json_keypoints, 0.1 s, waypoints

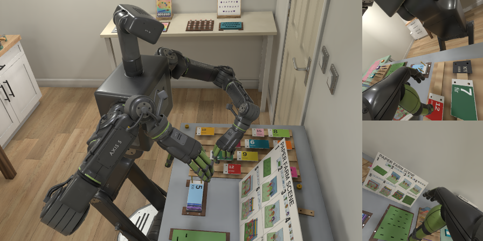R 302 -308 420, 0 0 -100, 100 0 0, 96, tips 15 -12 123, 21 106 124, 4 106 125, -13 107 122, -28 104 102. L 328 73 95, 0 -3 -100, 66 75 -2, 66, tips 15 -6 125, 24 -87 125, 7 -87 126, -10 -40 66, -21 -39 59. Base. Camera 506 -874 1069, -27 73 -63, 95 30 -7
{"right": {"points": [301.8, -308.0, 539.9, 243.7, -308.0, 419.9, 359.7, -307.9, 419.8], "thumb": [15.0, -12.0, 123.1], "index": [21.1, 105.6, 124.2], "middle": [4.0, 106.3, 125.3], "ring": [-12.5, 106.7, 121.6], "little": [-28.1, 104.4, 102.2]}, "left": {"points": [328.6, 76.4, 214.7, 356.5, 105.6, 93.9, 300.1, 41.0, 95.7], "thumb": [15.0, -6.2, 124.7], "index": [23.7, -87.0, 125.5], "middle": [6.5, -87.2, 125.6], "ring": [-9.8, -40.3, 66.1], "little": [-21.1, -39.1, 59.4]}, "base": [0.0, 0.0, 0.000]}

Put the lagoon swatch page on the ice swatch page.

{"right": {"points": [302.2, -308.5, 539.6, 244.1, -308.6, 419.6, 360.1, -308.6, 419.5]}, "left": {"points": [371.6, 148.9, 214.6, 387.9, 186.4, 93.9, 356.1, 106.7, 95.4], "thumb": [15.1, -6.4, 124.7], "index": [23.7, -86.8, 124.8], "middle": [6.5, -87.3, 125.9], "ring": [-9.8, -40.4, 66.1], "little": [-20.8, -39.1, 59.4]}, "base": [-0.3, -0.4, 0.000]}
